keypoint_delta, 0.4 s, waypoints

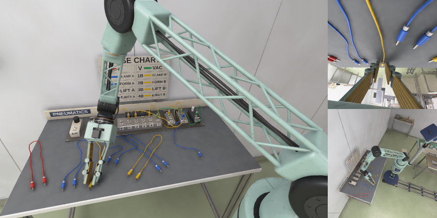R -281 691 460, -9 64 -76, 99 0 -12, 23. Base. Camera 721, 3 56 83, 100 -5 0

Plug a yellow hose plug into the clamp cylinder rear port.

R501500500522500497476500502
